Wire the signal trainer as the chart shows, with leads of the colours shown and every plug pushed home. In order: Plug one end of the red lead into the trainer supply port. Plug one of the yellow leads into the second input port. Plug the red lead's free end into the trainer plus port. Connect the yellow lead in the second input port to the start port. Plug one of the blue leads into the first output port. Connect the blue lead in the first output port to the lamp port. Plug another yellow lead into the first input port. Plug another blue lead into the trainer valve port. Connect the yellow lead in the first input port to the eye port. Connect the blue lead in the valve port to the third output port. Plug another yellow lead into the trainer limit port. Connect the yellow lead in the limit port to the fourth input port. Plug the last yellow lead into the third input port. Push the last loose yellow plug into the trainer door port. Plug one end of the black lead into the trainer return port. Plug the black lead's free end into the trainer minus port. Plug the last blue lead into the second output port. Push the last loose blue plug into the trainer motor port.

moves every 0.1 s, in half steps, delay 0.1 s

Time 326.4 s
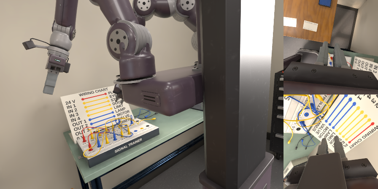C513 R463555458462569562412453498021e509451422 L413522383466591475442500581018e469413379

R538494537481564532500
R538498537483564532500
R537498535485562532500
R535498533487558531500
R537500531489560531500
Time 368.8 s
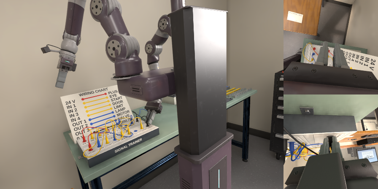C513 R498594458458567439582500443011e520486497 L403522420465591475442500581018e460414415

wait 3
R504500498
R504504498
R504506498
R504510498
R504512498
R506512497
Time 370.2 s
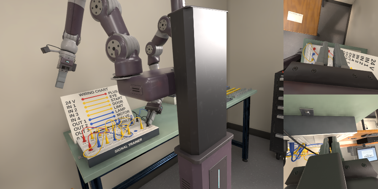C513 R498595458456565438582501443011e520488498 L403522420465591475442500581018e460414415

R504512496
hold
R506512497
hold
R504512498
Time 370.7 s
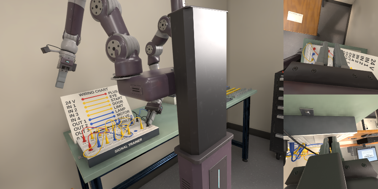C513 R498595458456565438582501443011e520488498 L403522420466591475442500581018e460414415

R504510498
R504504498
R504500498
hold
hold
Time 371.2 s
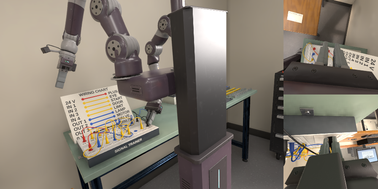C513 R498595458457567439582500443011e520487497 L403522420466591475442500581018e460414415

hold
R504500498500500500510
R504500498500500500507
hold
R502498500
R502494502
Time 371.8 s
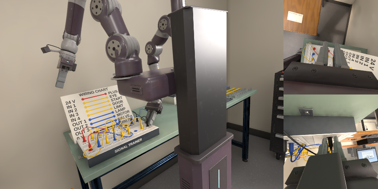C513 R498595457457567439582500443018e520487497 L403522420465591475442500581018e460414415

R507486507502500498500
R513474515504500498500
R520458522508500495500
R523440526511498493503
R523426530515496489500
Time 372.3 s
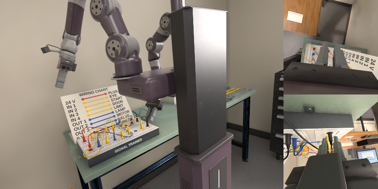C513 R501587462459571442582501443018e524475498 L403522420466591475442500581018e460414415

R519430530521486486500
R511446529525470488500
R505466528527456487500
R499482528529446489500
R495490531531442491500
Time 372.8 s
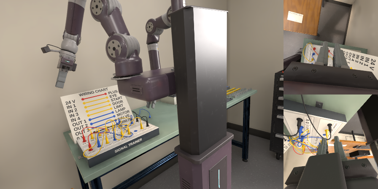C513 R504574469477584451592502460021e523456494 L403522420465591475442500581018e460414415

R493494533536438495500
R489496535540438498500
R489496537542438502500
R487496537543440508500
R485498538541442512500
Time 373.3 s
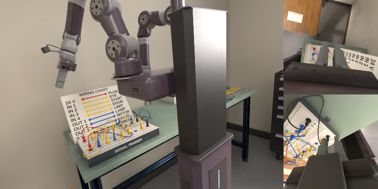C513 R502572479501597477599503516021e514447486 L403522420465591475442500581018e460414415

R483500536540444514500
R481500536540442518500
R479498536540440520500
R479496536538442523500
R479496534534442525500e522514498
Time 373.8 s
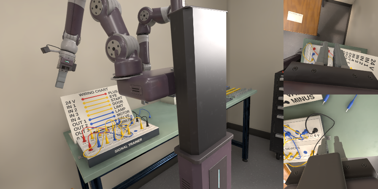C513 R496572490486598514571501570021e516447477 L403522420466591475442500581018e460414415

R477496532531440527500e523518514 Le500502500
R477496532527438528500
R475494530525436530500
R476494526519434528500
R480494522515436527500
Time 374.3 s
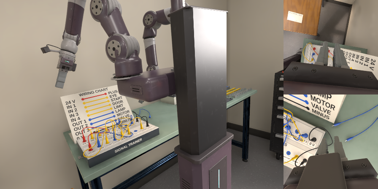C513 R489571498455587520528493596021e522451483 L403522420466591475442500581018e460414415

R482496522510436525500
R482496522508434521500
R484498520506432518500
R486500519501430516500
R490506519497430510500
